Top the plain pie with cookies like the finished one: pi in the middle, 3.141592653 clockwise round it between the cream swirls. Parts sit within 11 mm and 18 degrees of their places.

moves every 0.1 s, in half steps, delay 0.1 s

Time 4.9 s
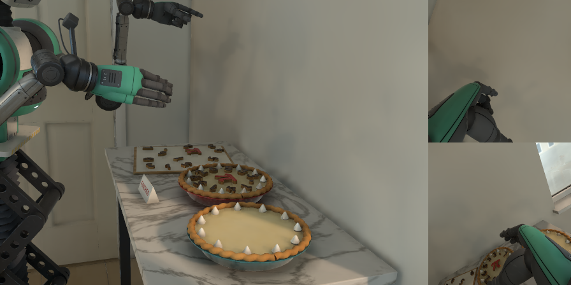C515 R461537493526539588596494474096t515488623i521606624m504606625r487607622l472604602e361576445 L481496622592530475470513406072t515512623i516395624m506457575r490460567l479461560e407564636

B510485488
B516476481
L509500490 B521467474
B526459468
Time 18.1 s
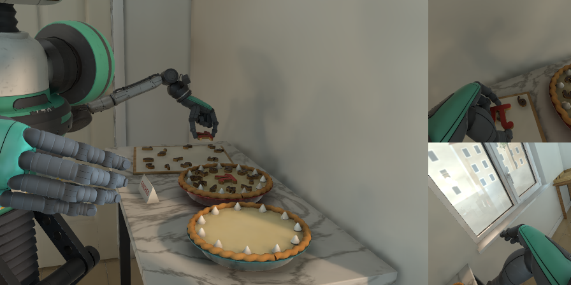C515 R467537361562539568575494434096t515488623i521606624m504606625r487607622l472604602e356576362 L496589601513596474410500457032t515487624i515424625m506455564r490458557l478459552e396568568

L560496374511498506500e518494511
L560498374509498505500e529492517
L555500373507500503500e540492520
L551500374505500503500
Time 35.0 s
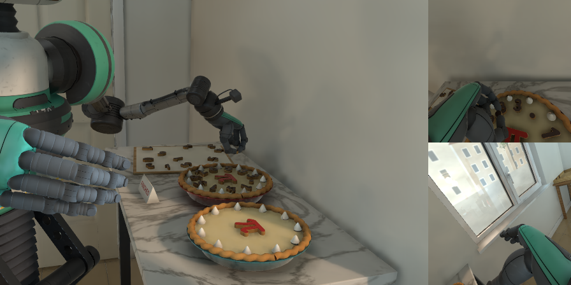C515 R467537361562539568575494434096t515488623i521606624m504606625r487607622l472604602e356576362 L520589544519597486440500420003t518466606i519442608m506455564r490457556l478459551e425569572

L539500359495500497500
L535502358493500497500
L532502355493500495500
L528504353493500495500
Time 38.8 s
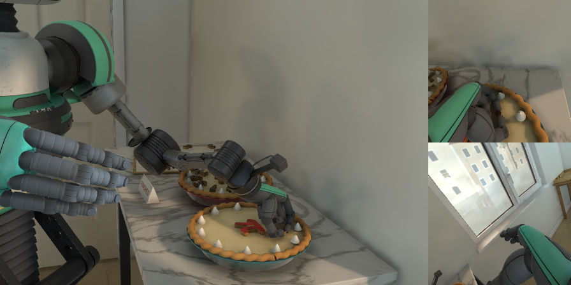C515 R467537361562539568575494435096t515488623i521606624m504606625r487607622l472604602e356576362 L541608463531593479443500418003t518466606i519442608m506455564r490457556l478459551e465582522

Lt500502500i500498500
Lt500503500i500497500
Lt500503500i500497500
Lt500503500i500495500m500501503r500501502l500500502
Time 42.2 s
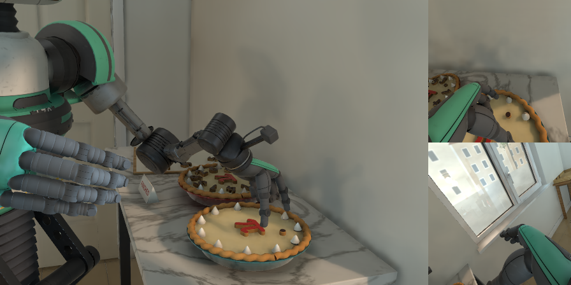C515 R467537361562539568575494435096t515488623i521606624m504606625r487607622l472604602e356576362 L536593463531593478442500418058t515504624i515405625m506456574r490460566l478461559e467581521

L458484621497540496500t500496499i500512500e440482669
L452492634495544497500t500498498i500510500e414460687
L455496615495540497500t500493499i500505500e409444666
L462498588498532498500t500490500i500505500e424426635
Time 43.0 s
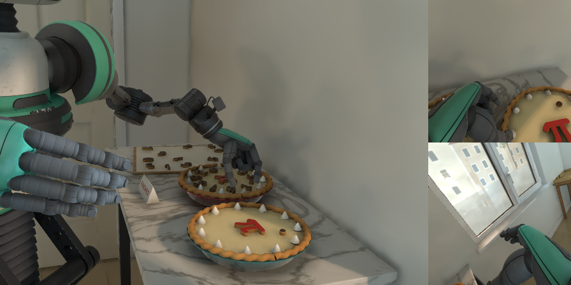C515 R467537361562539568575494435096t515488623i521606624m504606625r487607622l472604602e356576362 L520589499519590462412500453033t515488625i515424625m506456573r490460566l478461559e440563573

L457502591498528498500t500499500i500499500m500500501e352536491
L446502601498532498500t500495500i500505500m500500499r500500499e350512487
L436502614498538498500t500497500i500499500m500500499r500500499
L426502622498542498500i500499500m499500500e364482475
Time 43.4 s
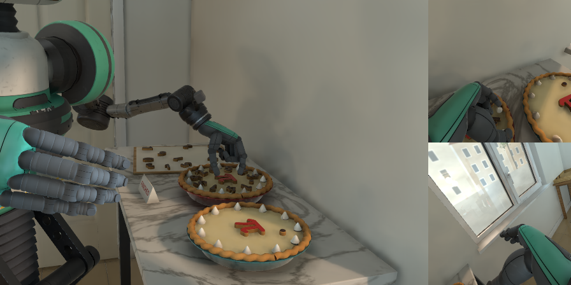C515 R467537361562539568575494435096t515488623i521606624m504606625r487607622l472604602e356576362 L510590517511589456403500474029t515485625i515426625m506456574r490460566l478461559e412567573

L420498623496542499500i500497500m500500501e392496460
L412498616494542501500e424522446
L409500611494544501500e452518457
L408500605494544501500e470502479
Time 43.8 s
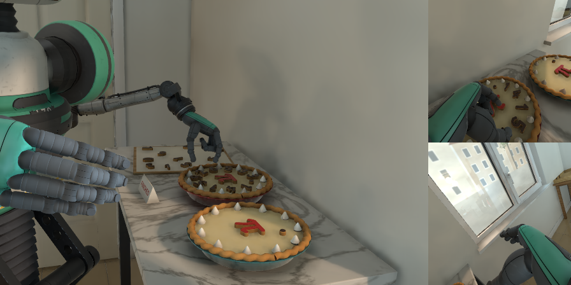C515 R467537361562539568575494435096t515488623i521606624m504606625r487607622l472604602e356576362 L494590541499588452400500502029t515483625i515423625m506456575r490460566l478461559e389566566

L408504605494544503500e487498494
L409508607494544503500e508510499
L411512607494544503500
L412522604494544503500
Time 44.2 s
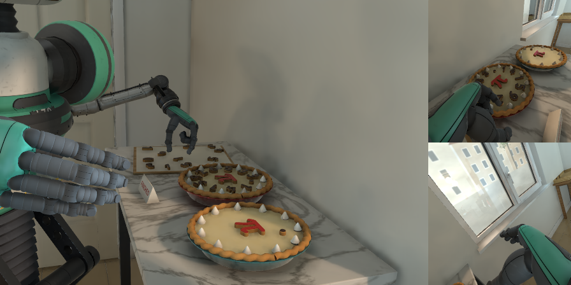C515 R467537361562539568575494435096t515488623i521606624m504606625r487607622l472604602e356576362 L475590563486586452405501530029t515483625i515423625m506456575r490460566l478461559e385568562

L416534604495544505500e521466539
L424548600497542505500e528462544
L435560592497538505500e538468542
L452558573497530505500
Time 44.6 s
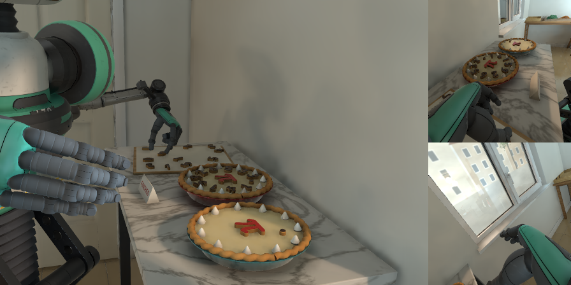C515 R467537361562539568575494435096t515488623i521606624m504606625r487607622l472604602e356576362 L458598584472585455416501555029t515483625i515423625m506456575r490460566l478461559e388563568

L466546550499524504500
L482526527
hold
hold
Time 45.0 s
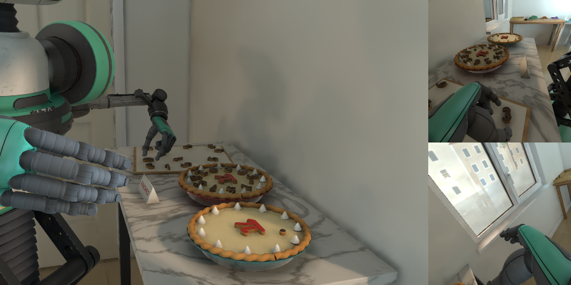C515 R467537361562539568575494435096t515488623i521606624m504606625r487607622l472604602e356576362 L452606594465584458424501565029t515483625i515423625m506456575r490460566l478461559e394560573

L500500498500502502500
hold
hold
L502500498
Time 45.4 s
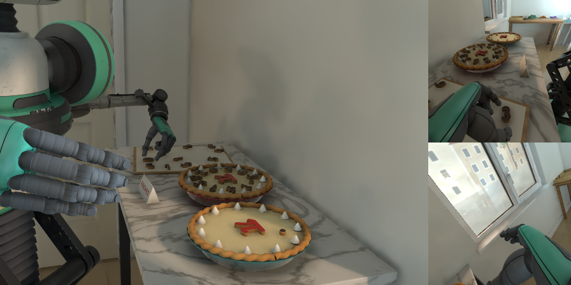C515 R467537361562539568575494435096t515488623i521606624m504606625r487607622l472604602e356576362 L452606593464584459425500566029t515483625i515423625m506456575r490460566l478461559e395560573

L501502494
L501504492
L500506490
L502506489
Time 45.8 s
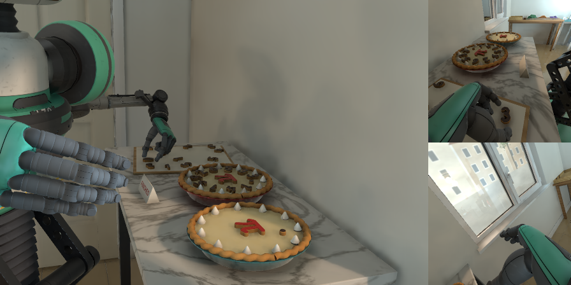C515 R467537361562539568575494435096t515488623i521606624m504606625r487607622l472604602e356576362 L452607592464584459425500566029t515483625i515423625m506456575r490460566l478461559e394560573

L502506487
L500506490
L500508490
L501508494
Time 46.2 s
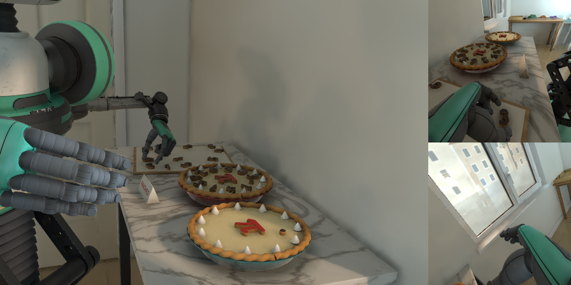C515 R467537361562539568575494435096t515488623i521606624m504606625r487607622l472604602e356576362 L452608590464584459425500566029t515483625i515423625m506456575r490460566l478461559e393561572

L501510496500500502500
L500510498
L500508500
L498506500
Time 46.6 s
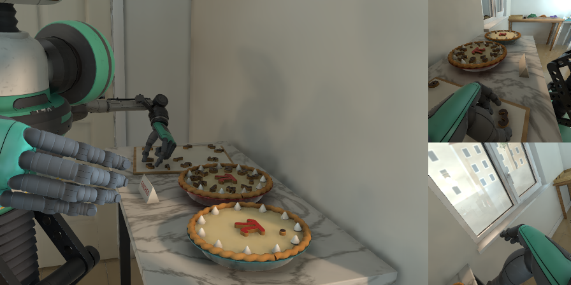C515 R467537361562539568575494435096t515488623i521606624m504606625r487607622l472604602e356576362 L453610589463583459425500566029t515483625i515423625m506456575r490460566l478461559e393562572

L500506500
L500506500
L500504500
L500504500
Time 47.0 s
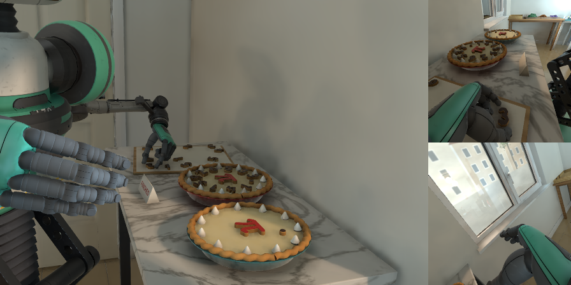C515 R467537361562539568575494435096t515488623i521606624m504606625r487607622l472604602e356576362 L453611589463584459425499566029t515483625i515423625m506456575r490460566l478461559e393562572

L500504500
L500506500
L500506500
L500500500
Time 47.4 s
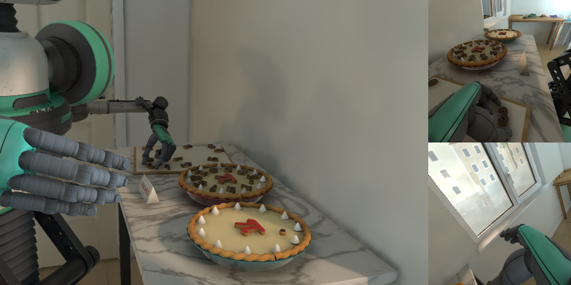C515 R467537361562539568575494435096t515488623i521606624m504606625r487607622l472604602e356576362 L453612589464584459425500566029t516483625i516423625m506456575r490460566l478461559e394563571

hold
Li499500500
hold
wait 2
L500500500t500496500i500504500
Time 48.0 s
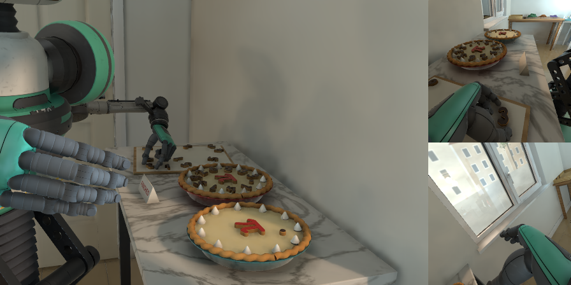C515 R467537361562539568575494435096t515488623i521606624m504606625r487607622l472604602e356576362 L453612589464584459425500566029t515483625i515423625m506456575r490460566l478461559e394563571

Lt500495500i500505500
Lt500495500
Lt500495500i500505500
Lt500496500i500505500
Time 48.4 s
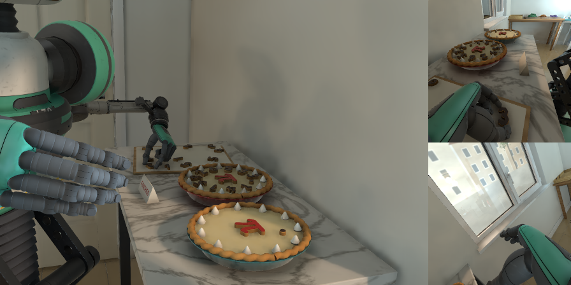C515 R467537361562539568575494435096t515488623i521606624m504606625r487607622l472604602e356576362 L453612589464584459425500566023t515479625i515427625m506456575r490460566l478461559e394563571

Lt500495500i500505500
Lt500498499i500502499
Lt500494499i501506499m500500498r500500499l501500499
Lt500493498i501507498m500500497r500500497l501500497
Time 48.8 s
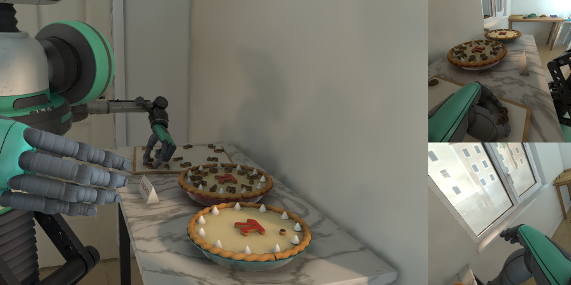C515 R467537361562539568575494435096t515488623i521606624m504606625r487607622l472604602e356576362 L453612589464584459425500566019t515477625i515429626m506456575r490460566l478461559e394563571

Lt500495499i500505499m500500497
Lt500496499i500504499m500500497r500500497
Lm500500497r500499498l500499498
Lm500500497r500499498
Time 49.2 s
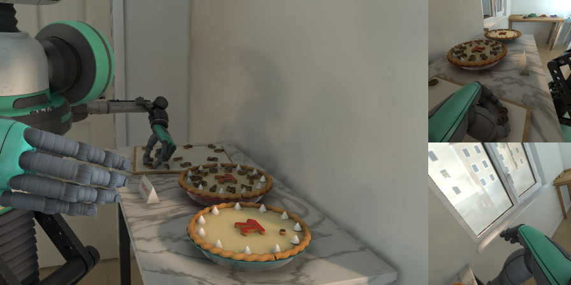C515 R467537361562539568575494435096t515488623i521606624m504606625r487607622l472604602e356576362 L453612589464584459425500566019t515476624i515430625m506456571r490460562l479461556e394563571

hold
L500484498
L503462495500498498500
L513434484503494495500
L527412467505488495500
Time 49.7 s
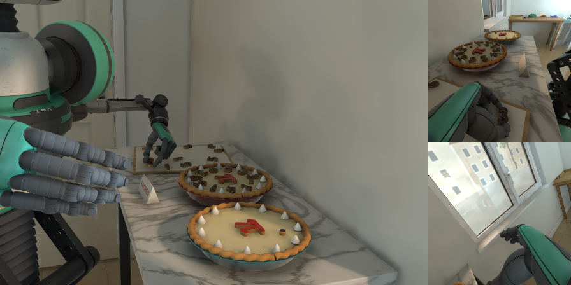C515 R467537361562539568575494435096t515488623i521606624m504606625r487607622l472604602e356576362 L453609589464584459424500566019t515477624i515429625m506456568r490459561l479460555e393562571

L551410443505484495500
L572428423506482497500
L590454411507484495500t501495499i501505499r500499499e508510497
L598472408507486495500t501494499i501506499m500500499l500500499e519510503
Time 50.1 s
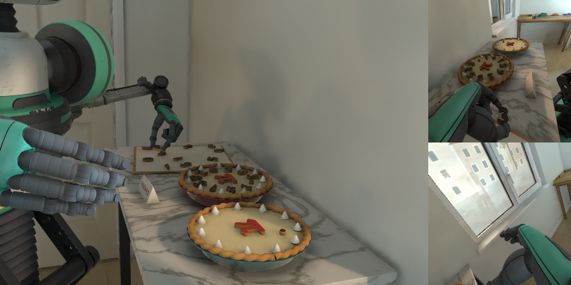C515 R467537361562539568575494434096t515488623i521606624m504606625r487607622l472604602e356576362 L462592579471586459419500558019t515476624i515429625m506456568r490459561l479460555e389562569

L602486407505488495500t501493499m500500498r500499498e532514507
L602494406505488495500t501492499i501507499m500500497r499499498l500499498e542514511
L601500404505486495500r499499498e547510512
L601502404505484495500m500499498r500499498l500499498e551504516
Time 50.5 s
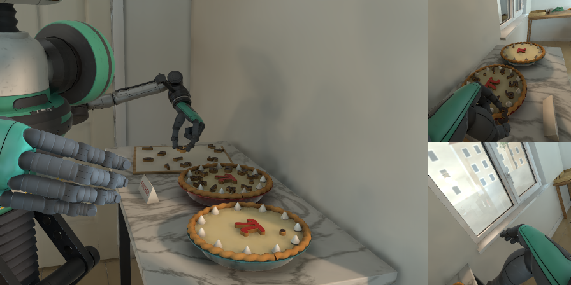C515 R467537361562539568575494434096t515488623i521606624m504606625r487607622l472604602e356576362 L481588560476589461414499551018t515476624i515429625m507456566r490458559l478460554e395564571

L599502400504480497500m500499498
L596502398504474497500
L592502395502466498500
L585504392502460498500
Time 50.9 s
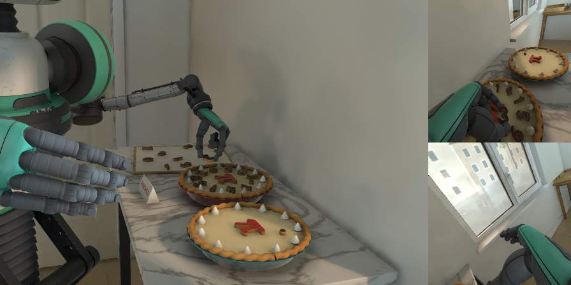C515 R467537361562539568575494434096t515488623i521606624m504606625r487607622l472604602e356576362 L501589540482590461408499539018t515476624i516429625m507455564r490457557l478459552e406565574

L580504387500454498500
L575502384497448496500
L568502385495444497500
L562504386493440497500
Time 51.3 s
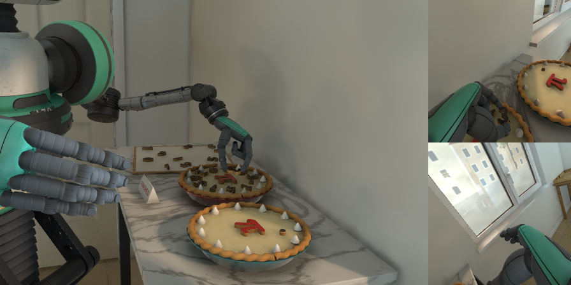C515 R467537361562539568575494434096t515488623i521606624m504606625r487607622l472604602e356576362 L517589518495590458401499510018t515476624i516429625m507455564r490457557l478459552e420563577

L554506391493440497500
L548506402493444497500
L546508413495450497500e588564422
L548518411493452495500e567604381
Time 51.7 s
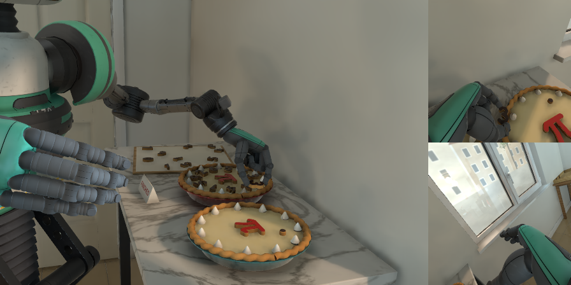C515 R467537361562539568575494434096t515488623i521606624m504606625r487607622l472604602e356576362 L529590496513588455404499471018t515476624i516429625m507455564r490457557l478459552e441562573

L550530400493452493500e557606358
L542538414493462493500t501494499i500507499
L531538442495476495500t501493499i500508499
L516530475497488496500
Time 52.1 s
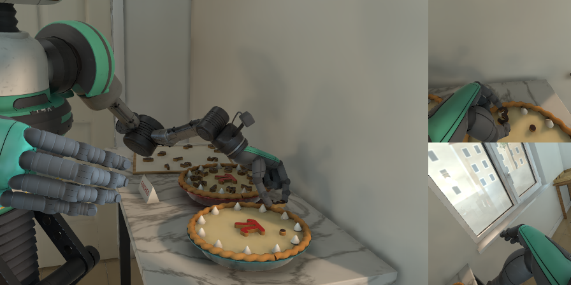C515 R467537361562539568575494434096t515488623i521606624m504606625r487607622l472604602e356576362 L539595478530585457418500443018t516476624i515429625m507455564r490457557l478459552e453581549

L507516493t501494499i501507499
Lt501496499i501504499m500500501
Lm500500502r500501501l501501501
Lt500496499m500501503r500501502l501501502
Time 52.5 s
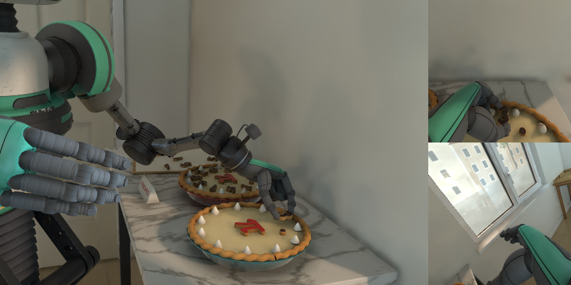C515 R467537361562539568575494435096t515488623i521606624m504606625r487607622l472604602e356576362 L541599475534584457421501439019t516476625i515430626m507455564r490457557l478459552e453583544

Li500504499m500501503
L500504500498500500500r500501502l500500502
L502510498498502500500
L502512498
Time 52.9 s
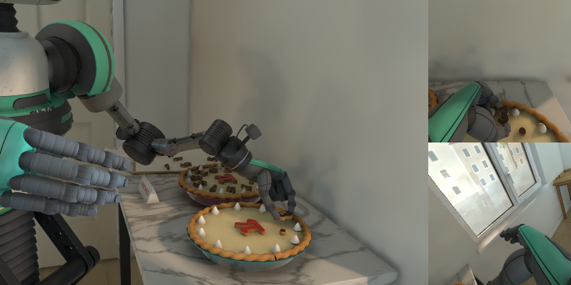C515 R467537361562539568575494434096t515488623i521606624m504606625r487607622l472604602e356576362 L541599475533584457421500439019t516476624i515429625m506456567r490458559l479460554e453583544

L502512498
L502512498
L502512498
L500512500
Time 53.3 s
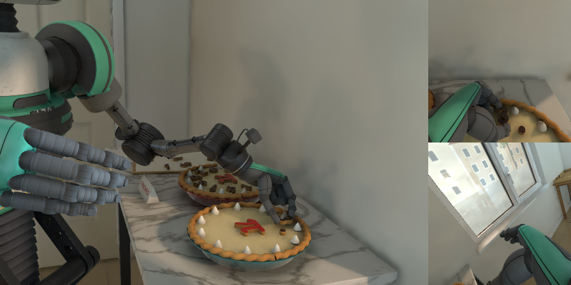C515 R467537361562539568575494434096t515488623i521606624m504606625r487607622l472604602e356576362 L542601474533584456420500440019t516476624i515429625m507456567r490459560l478460555e452584544

L500512500
L500510500
L500500500
hold
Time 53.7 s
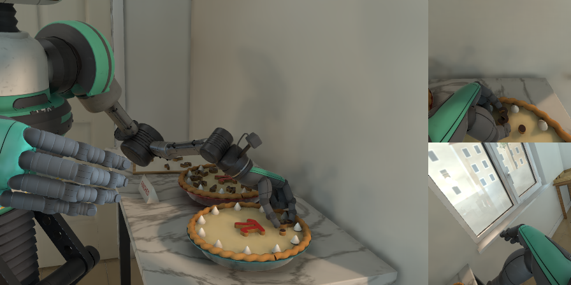C515 R467537361562539568575494435096t515488623i521606624m504606625r487607622l472604602e356576362 L542603474533584456420500440019t516477624i515430625m507456567r490459560l478460555e452584544

hold
hold
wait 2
Lt499496499
Lt499498500i500501500
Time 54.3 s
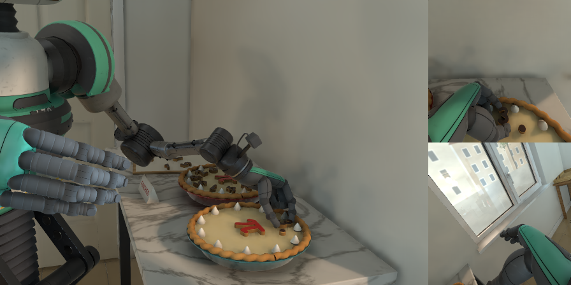C515 R467537361562539568575494435096t515488623i521606624m504606625r487607622l472604602e356576362 L542603474533584456420500440019t516477624i515430625m507456567r490459560l478460555e452584544

L500498500t501500500i500499500
Lt500501500
Lt500502500i500498500
Lt500503500i500498500
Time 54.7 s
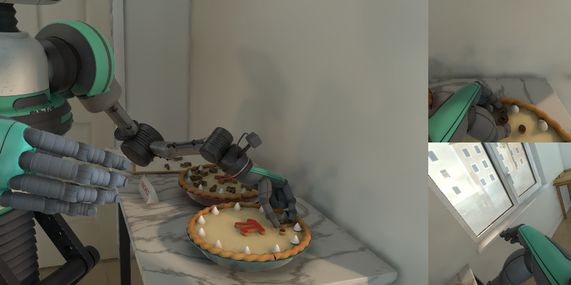C515 R467537361562539568575494435096t515488623i521606624m504606625r487607622l472604602e356576362 L542603474533584457420500439020t516477624i515428625m506456567r490459560l478460555e452584544

Lt500503500i500497500
Lt500503500m500500503r500500502l500500502
Lm500500504r500501503
Lm500500504r500500502
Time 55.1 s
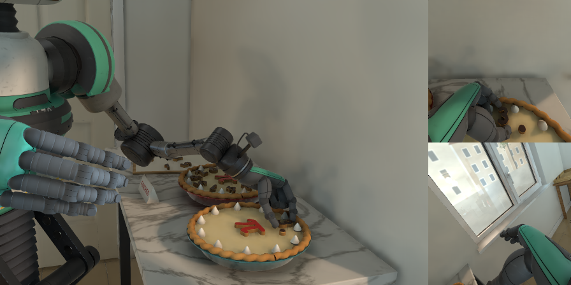C515 R467537361562539568575494435096t515488623i521606624m504606625r487607622l472604602e356576362 L542603474533584456420500440024t515481624i515426625m506456568r490459561l478460555e452584544

Li500498500r500500502l500500501
hold
L500498500l500501501
L500492502
L500486502
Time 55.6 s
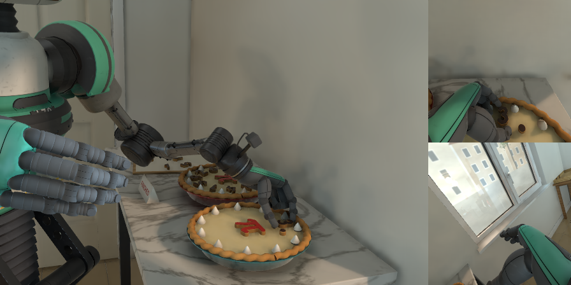C515 R467537361562539568575494435096t515488623i521606624m504606625r487607622l472604602e356576362 L542603474533584456420500440026t515482624i515425625m506456572r490459564l478460557e452584544

L494478503l501500501
L486470502m500500501r500500501
L479472506m500500502r500500502
L477478506l500500501
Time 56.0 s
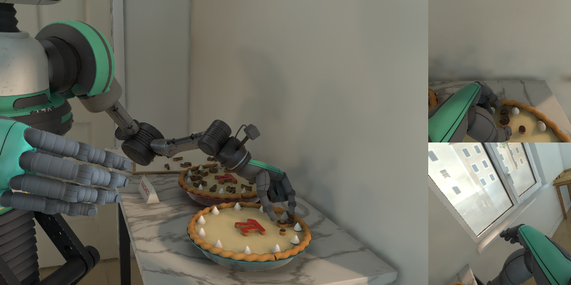C515 R467537361562539568575494435096t515488623i521606624m504606625r487607622l472604602e356576362 L540598475533584456420500439026t515482624i515424625m506456572r490459564l479460558e452584544

L483488505
hold
hold
hold
L500480502495500497500t499496500i500503500
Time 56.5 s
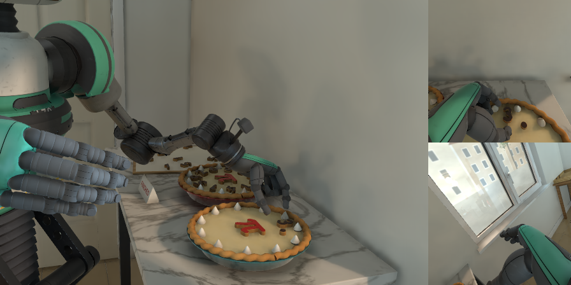C515 R467537361562539568575494435096t515488623i521606624m504606625r487607622l472604602e356576362 L537596476533584456420500440026t515482624i515424625m506456574r490459566l479460559e451583546

L496466511491502493500t499490500i500509500
L482468550491502493500t499488500i500511500
L465484591491504495500t500499500i500505501e434460599
L455494619495506497500t501495499i501504499m500500499r500500499
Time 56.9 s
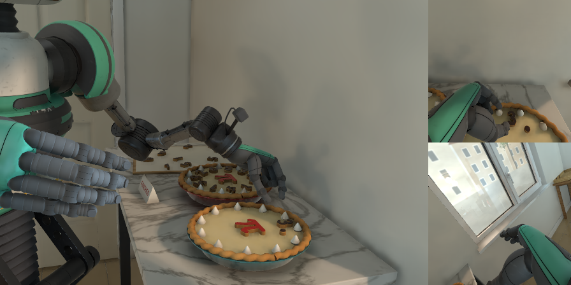C515 R467537361562539568575494435096t515488623i521606624m504606625r487607622l472604602e356576362 L535591481535580452420500440012t515472625i515433625m507456574r490459566l479460559e449582550

L450496624497508496500t500499500i500502500m500500501r500501500
L448498625500508500500t500498500i500503500m500500501
L444500623502506502500t500496499i500506499m500500499r500500499l500500499
L440500624505506503500t500499500i500501500m499500500r500500501l500501500
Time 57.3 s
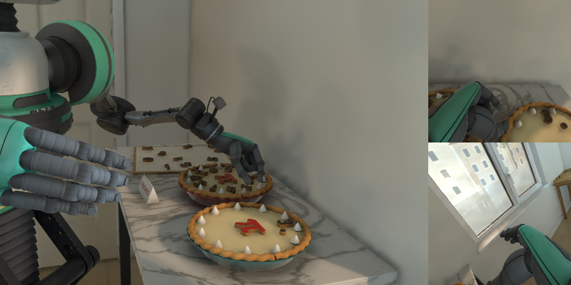C515 R467537361562539568575494435096t515488623i521606624m504606625r487607622l472604602e356576362 L525590505533579448416499445010t515471624i515435625m507457574r490460566l479460559e428570571

L434500625507506505500t500498500i500502500r499500500
L428500622511506506500t501495499i501504499m500500499r500500499l500500499e367478484
L423500617514506508500t501500500i499500500m500500501r499500500l500500501e377506454
L420498611516506509500t500501500i500499500m500500501r500500501e391530429
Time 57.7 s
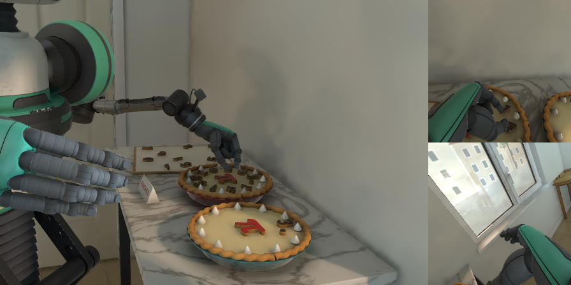C515 R467537361562539568575494435096t515488623i521606624m504606625r487607622l472604602e356576362 L512590529529582451414500449004t515467624i516440625m506457573r490460565l478461559e400563574

L415498606518506511500e411540416
L412500600518506511500e430544411
L407504599518506513500e439522427
L407508599520508513500e441488453
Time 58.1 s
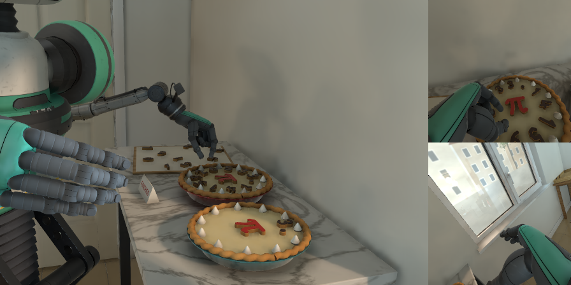C515 R467537361562539568575494435096t515488623i521606624m504606625r487607622l472604602e356576362 L495590551522589460412500453007t515469624i516438625m506457575r490460566l478461560e381569558

L409512599523508514500e444470469
L411524598522506512500e458490458
L415534598520506513500e469498461
L426550592520506511500e483510462
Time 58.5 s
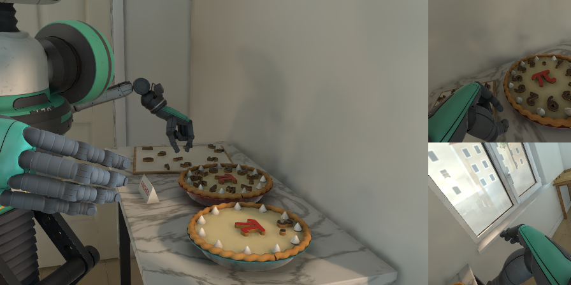C515 R467537361562539568575494435096t515488623i521606624m504606625r487607622l472604602e356576362 L476593571513596474410500457007t515469624i516438625m506457575r490460566l478461560e370567549

L439560581520506511500e494518466
L454556563515504507500e500516476
L469544544511504506500e498506488
L484524525e500500498
